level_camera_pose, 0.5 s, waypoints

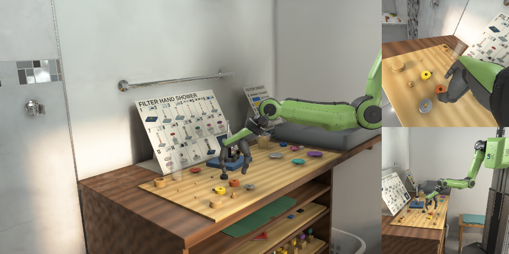R 115 364 1023, -7 98 -20, -93 0 37, 29, tips 14 16 124, 15 77 125, 6 43 74, -10 41 66. Base. Camera 427, -1 21 98, 100 6 0
R529591506493598480407500537029t500500500i500500500m500500500r500500500 B500500500

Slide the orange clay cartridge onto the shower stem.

R529600505493598481407500537029
